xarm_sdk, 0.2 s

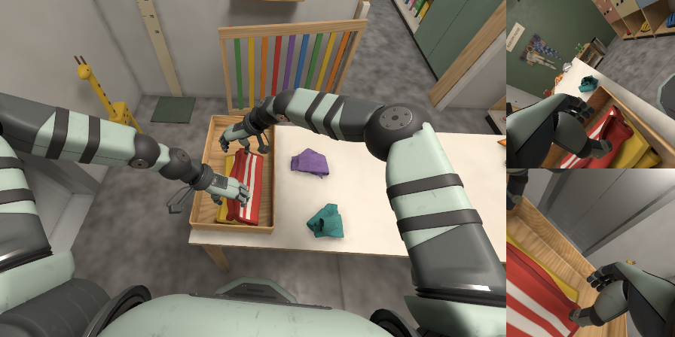R 542 97 110, 0 1 -100, 11 99 1, 51, tips 12 7 105, 17 71 106, 3 71 105, -10 72 102. L 366 88 109, 1 -8 -100, -2 100 -8, 51, tips 13 -8 104, 17 -71 105, 4 -71 105, -11 -71 102. Base. Head 5 58. Camera 124 7 686, 52 4 -85, 9 -100 0
right.set_servo_cartesian([542.4, 96.8, 109.7, 179.4, 0.1, 173.7])
right.set_gripper_position(542)
right.move_thumb(12.4, 7.1, 104.6)
right.move_index(17.2, 71.3, 105.7)
right.move_middle(3.2, 70.9, 105.3)
right.move_ring(-10.2, 71.6, 102.2)
left.set_servo_cartesian([365.6, 87.7, 108.9, -175.4, 0.4, -178.6])
left.set_gripper_position(538)
left.move_thumb(12.7, -7.7, 104.2)
left.move_index(17.5, -71.1, 105.0)
left.move_middle(3.6, -71.4, 105.0)
left.move_ring(-11.0, -71.3, 101.8)
base.move(0.0, 0.0, 0.0)
head.move(4.9, 58.0)

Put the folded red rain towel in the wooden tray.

right.set_servo_cartesian([539.6, 92.0, 109.7, 179.7, 0.1, 173.9])
right.set_gripper_position(509)
right.move_thumb(12.4, 10.1, 104.6)
right.move_index(17.1, 69.3, 105.7)
right.move_middle(3.2, 67.4, 105.3)
right.move_ring(-10.2, 68.1, 102.2)
left.set_servo_cartesian([369.0, 89.8, 109.1, -175.6, 0.3, -178.6])
left.set_gripper_position(478)
left.move_thumb(12.7, -12.2, 104.2)
left.move_index(17.5, -67.1, 105.0)
left.move_middle(3.6, -67.9, 105.0)
left.move_ring(-11.0, -67.8, 101.8)
